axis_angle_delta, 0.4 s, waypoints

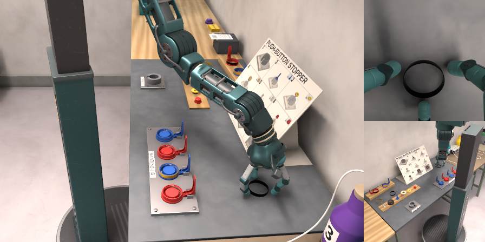R 311 -462 818, -1 0 -100, -67 75 0, 70, tips 0 -44 152, 37 22 153, -38 22 153. Base. Camera -190 -1035 1486, 34 77 -54, 93 -37 5

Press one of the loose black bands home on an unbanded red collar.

position: 0.0 0.0 -0.4; rotation: -0.79 -0.62 -0.01 0.1; gripper: 6.9; thumb: 0.0 0.1 0.0; index: 0.0 0.0 0.0; middle: 0.0 -0.1 0.0
base: 0.0 0.0 0.0
